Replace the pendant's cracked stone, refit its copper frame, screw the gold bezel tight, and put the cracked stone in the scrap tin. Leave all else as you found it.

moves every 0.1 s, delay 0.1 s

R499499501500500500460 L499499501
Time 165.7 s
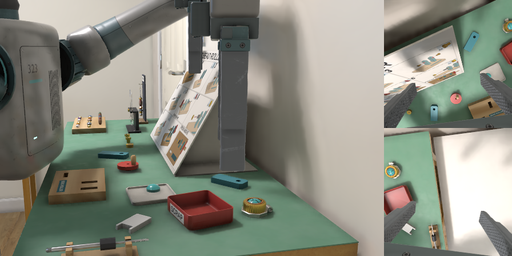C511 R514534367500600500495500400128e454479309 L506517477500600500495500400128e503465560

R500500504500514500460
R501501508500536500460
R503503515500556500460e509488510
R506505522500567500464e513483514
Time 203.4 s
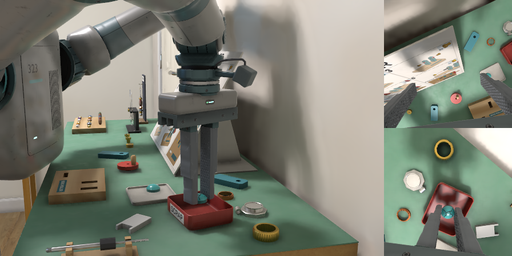C511 R506566410500600500425500434025e484481330 L506517478500600500495500400128e503465560

R499511501
R499506501e502502501
R499503501500500500510
R499501501500500500508
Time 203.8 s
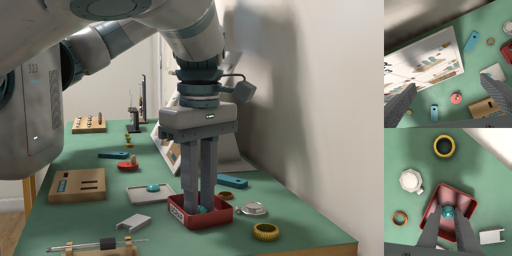C511 R506570410500600500425500434025e486484330 L506517477500600500495500400128e503465560

R499500500
hold
hold
hold
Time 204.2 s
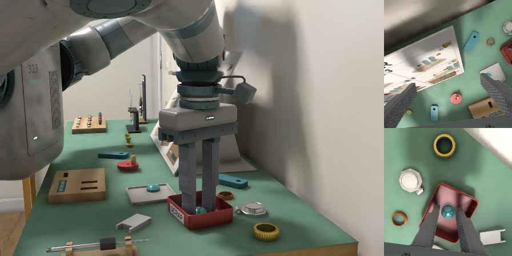C511 R506571410500600500425500434033e486483330 L506517478500600500495500400128e503465560

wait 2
R499495501
R499490501
R499483501
R498478501
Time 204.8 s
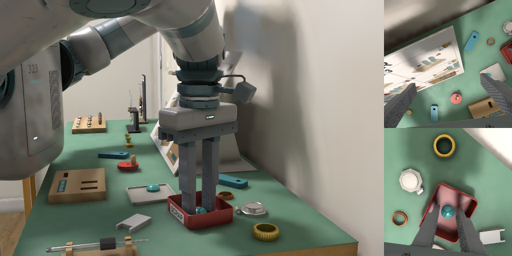C511 R506570410500600500425500434033e485483330 L506517477500600500495500400128e503465560

R496473505500503500500
R491471511500506500500
R481476525500509500500e506476520
R471483538500510500500e515474534
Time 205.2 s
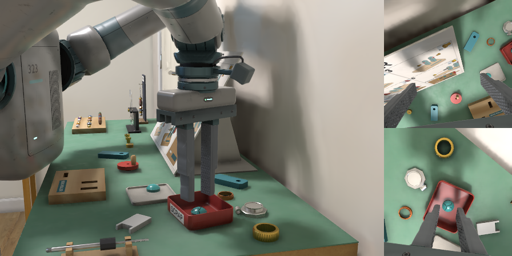C511 R505563411500600500423500436033e484479331 L506517477500600500495500400128e503465560

R463491549500510500500e522473545
R461496553500510500500e526475553
R459501554500510500500e527478558
R461506551500510500500e527483560
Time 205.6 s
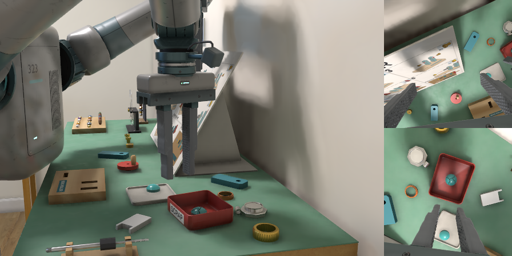C511 R497559422500600500418500443033e490470343 L506517477500600500495500400128e503465560

R470515539501510500500e523493549
R480521525501509501500e518503535
R489519512501507501500
hold
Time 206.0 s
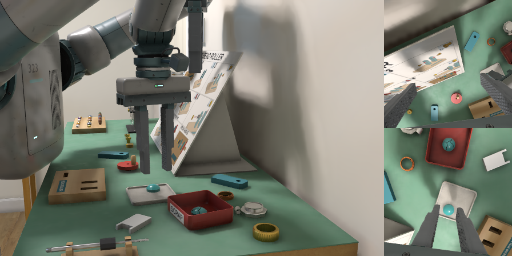C511 R486562438501600499411500454033e497465360 L506517478500600500495500400128e503465560

hold
hold
hold
hold
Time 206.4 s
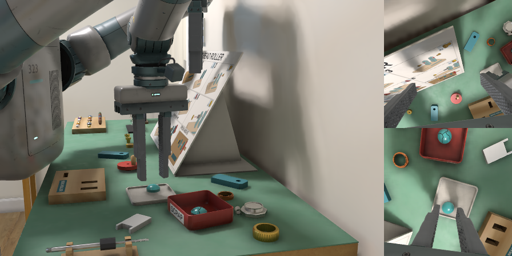C511 R484565439500600500410500457033e499467362 L506517478500600500495500400128e503465560

hold
hold
R500500500
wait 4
R499506499500502500500
R499512499500504500500
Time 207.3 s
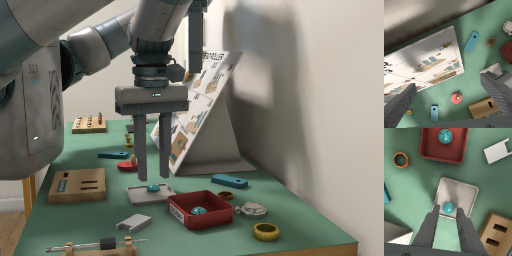C511 R485565439500600500410500457033e499467362 L506517478500600500495500400128e503465560

R499515499500505500500
R499512499500506500500
R499508499
hold
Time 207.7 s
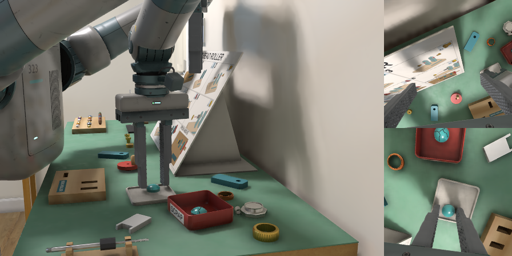C511 R485569439500600500408500461033e500469363 L506517478500600500495500400128e503465560

R499502500
hold
hold
R499499500500500500485
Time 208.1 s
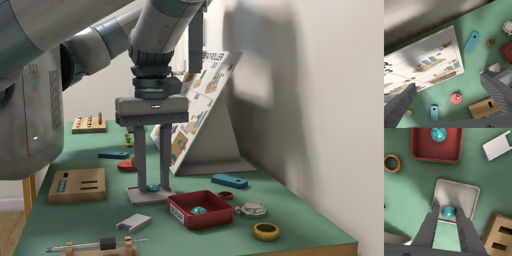C511 R485571439500600500407500463033e501470363 L506517478500600500495500400128e503465560

hold
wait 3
R499500500500500500491
hold
hold
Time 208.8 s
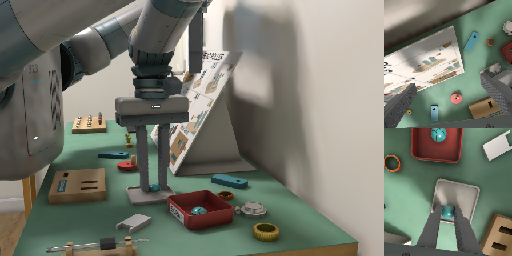C511 R485571439500600500407500463025e501470363 L506517478500600500495500400128e503465560

R499499500
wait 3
R498496500
R499491500500499499500
R500479499500495499500
R505468496500490500500
R521466487500485500500e483493472
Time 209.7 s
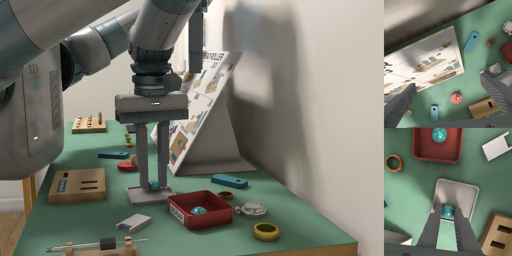C511 R485568439500600500407500462025e500469362 L506517478500600500495500400128e503465560

R539472477500483500500e483504462
R553483469500483500500e485515457
R561491465500483500500e488522460
R563497463499482500500e491524466
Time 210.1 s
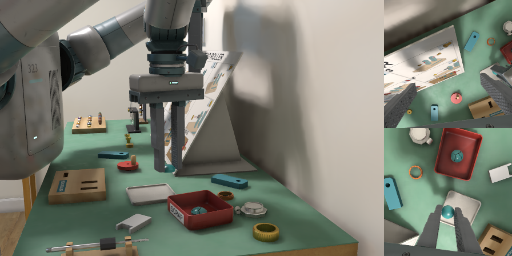C511 R492560435500600500414500449025e494468352 L505517478500600500495500400128e503465560

R564499463499482499500e493523472
R563501463499482499500e496524477
R561504464499482499500e498522482
R549512471500482499500e502522489
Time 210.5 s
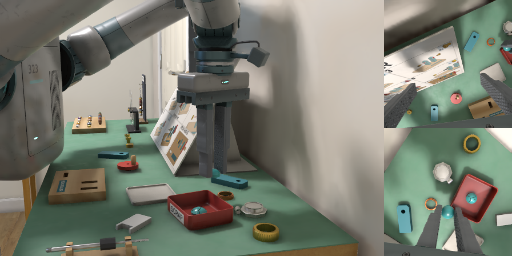C511 R515558422499600501427500432025e492476342 L506517478500600500495500400128e503465560

R535518479499483499500
R519517489
R508510496499493499500
R503503499500497499500
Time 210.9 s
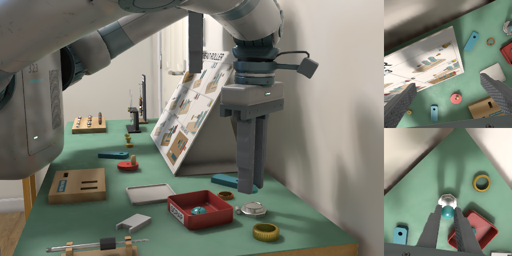C511 R528563414499600500441500419025e492482338 L506517477500600500495500400128e503465560

hold
hold
hold
R499505501
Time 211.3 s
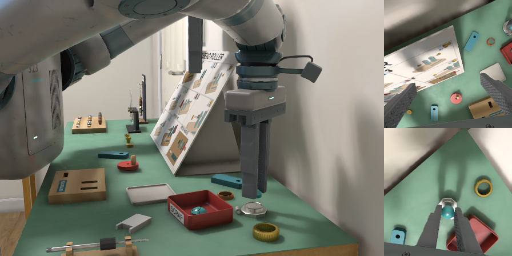C511 R529564413500600500443500418025e492483338 L506517478500600500495500400128e503465560

R499511500
R499513500
R499511500500499500500
R500506500500493500500
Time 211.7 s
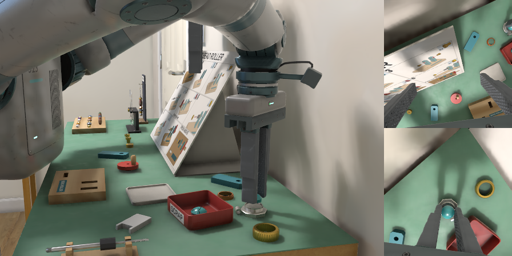C511 R529567413500600500443500418025e493484338 L506517478500600500495500400128e503465560

R499503500500485500500
R499501500500479500500
R499500500500477499500
R499500501500483499500
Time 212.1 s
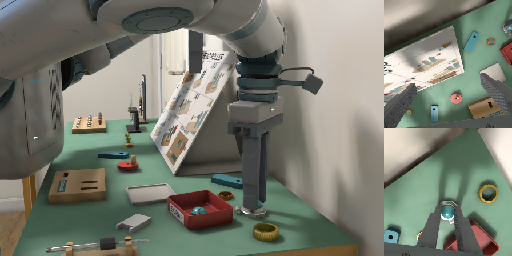C511 R529568413500600500451500413025e493486338 L506517478500600500495500400128e503465560

hold
hold
hold
hold
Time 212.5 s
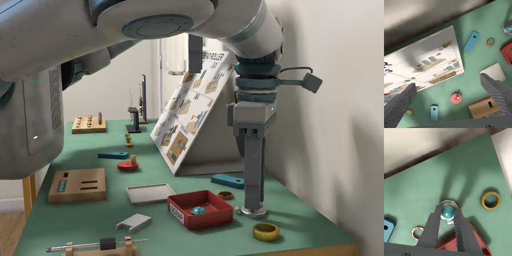C511 R529568413500600500467500406025e493487337 L506517478500600500495500400128e503465560

R499500500500500500514
hold
hold
hold
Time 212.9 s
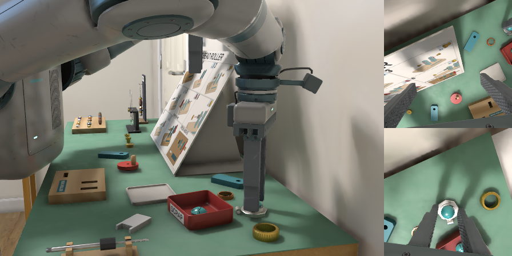C511 R529569413500600500467500405039e493487338 L506517478500600500495500400128e503465560

R499497501
R496491507e501492505
R491485515
R482485530
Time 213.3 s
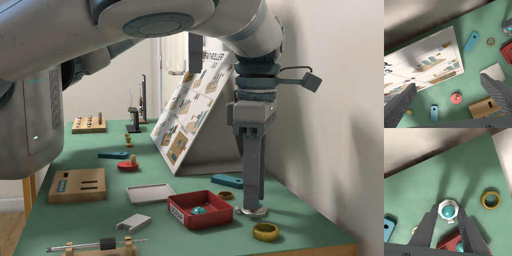C511 R529568414500600500467500406039e493487338 L506517477500600500495500400128e503465560

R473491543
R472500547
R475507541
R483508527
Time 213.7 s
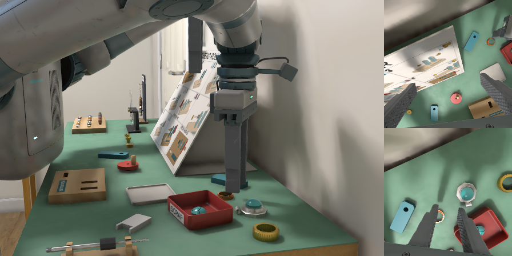C511 R522565427501600500467500406039e497483345 L506517478500600500495500400128e503465560

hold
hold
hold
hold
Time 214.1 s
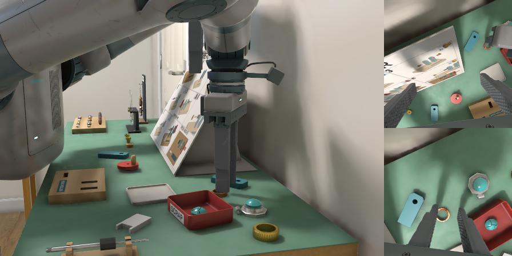C511 R519567432501600500467500406039e500483351 L506517478500600500495500400128e503465560

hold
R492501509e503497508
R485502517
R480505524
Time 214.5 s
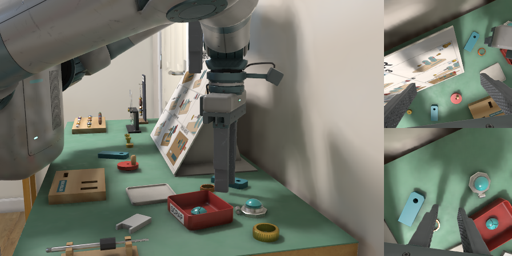C511 R518567433500600500467500406039e500483351 L506517478500600500495500400128e503465560

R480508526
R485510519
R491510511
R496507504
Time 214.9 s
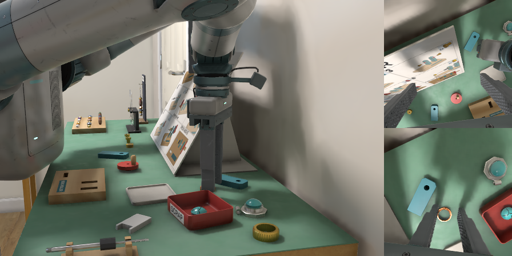C511 R512570440500600500467500406039e504482358 L506517478500600500495500400128e503465560

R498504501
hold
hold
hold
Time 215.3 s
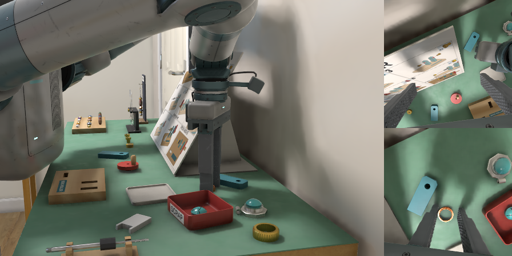C511 R512572441500600500467500406039e504483359 L506517478500600500495500400128e503465560

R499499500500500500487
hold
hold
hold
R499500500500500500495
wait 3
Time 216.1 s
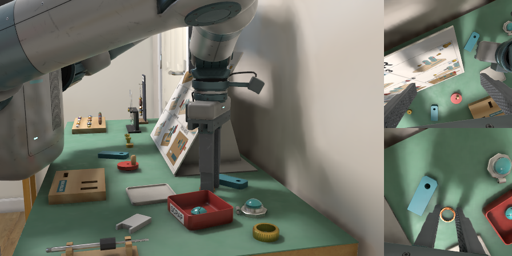C511 R512572441500600500467500406029e505483359 L506517478500600500495500400128e503465560

R500486498
R503474494
R514471478e486488478
R524479460e481496465
R534489445e478505456
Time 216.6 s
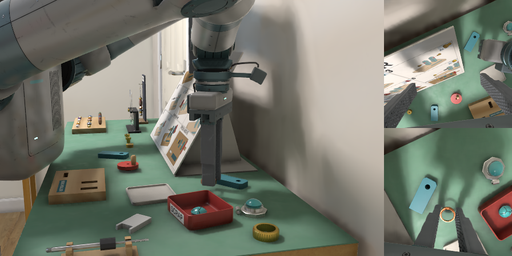C511 R513566439500600500467500406029e503481356 L506517478500600500495500400128e503465560

R537496439e478513455
R534500444e480513461
R528502453e484512470
R518502470e490507482
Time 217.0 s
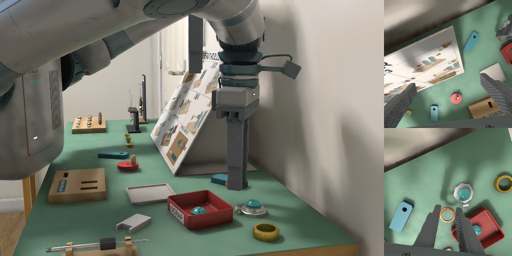C511 R524564421500600501467501406029e495483342 L506517477500600500495500400128e503465560

hold
hold
hold
hold
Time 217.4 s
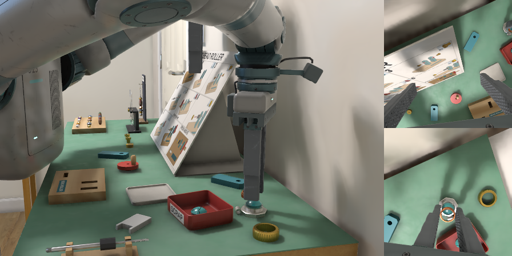C511 R529565413500600500467500406029e492484338 L506517477500600500495500400128e503465560

hold
R502502499
R504506499
R504509499
R503509500
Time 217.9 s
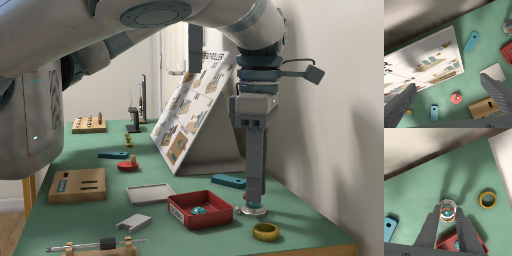C511 R530566413500600500467500406029e493485338 L506517478500600500495500400128e503465560

R501506501
R500503502
R500502502
R499501502500500500510
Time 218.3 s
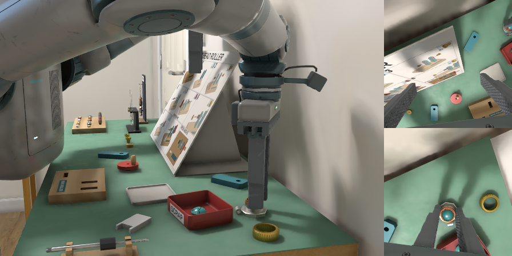C511 R531568413500600500467500406029e493486338 L506517478500600500495500400128e503465560

R499501501500500500506
hold
hold
hold
hold
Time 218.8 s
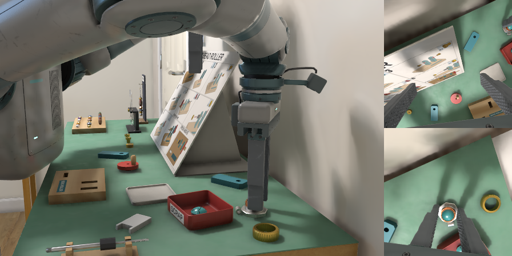C511 R531568414500600500467500406035e494487338 L506517478500600500495500400128e503465560

hold
R496501501
R494502501
R494502501
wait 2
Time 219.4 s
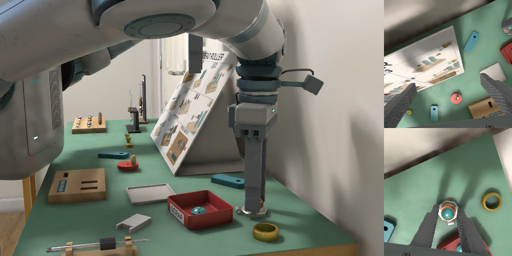C511 R530569414500600500467500406035e494487338 L506517478500600500495500400128e503465560

hold
R499499500500500500491
hold
hold
hold
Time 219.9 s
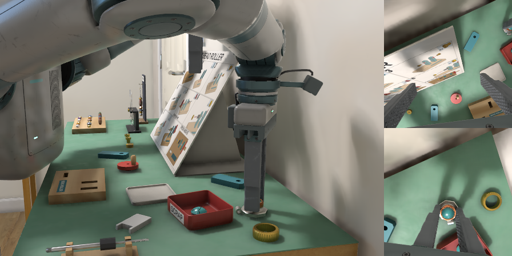C511 R529569414500600500467500406030e494487338 L506517478500600500495500400128e503465560

hold
R499499500500500500496
hold
hold
R499499501500500500510
R499499501500500500509
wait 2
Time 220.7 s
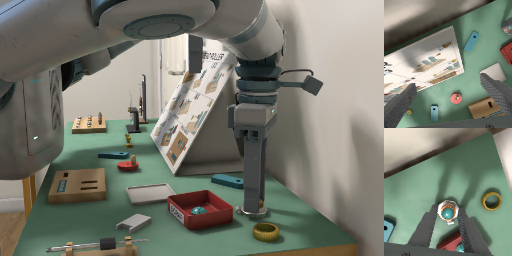C511 R529569414500600500467500406040e494487338 L506517478500600500495500400128e503465560

R499497500
R499494500
R499489499500496500500
R499486497500490500500
R499486490500484500508
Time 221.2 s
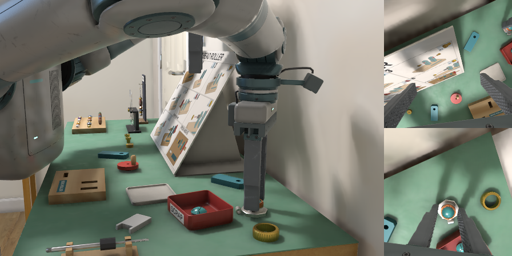C511 R529568414500600500468500405039e493487338 L506517478500600500495500400128e503465560

R500490481500481500500
R501494471500479500500e485504480
R501497464500479500500e481506475
R501499460500479500500e480507475
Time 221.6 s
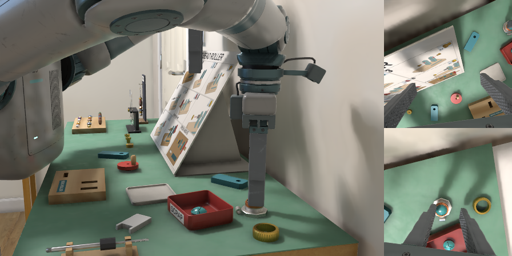C511 R530565409500600500486500401047e490487334 L506517478500600500495500400128e503465560

R501500461500479500500
R501502466499479500500
R500504473499479499500
R500505482499483499500
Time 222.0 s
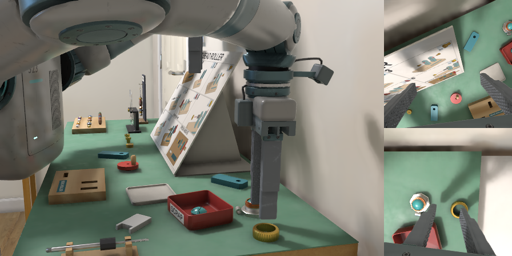C511 R530565396500600501510501400047e483489326 L506517477500600500495500400128e503465560

R500503490500489500500
hold
R499499499500498500500
R499499500
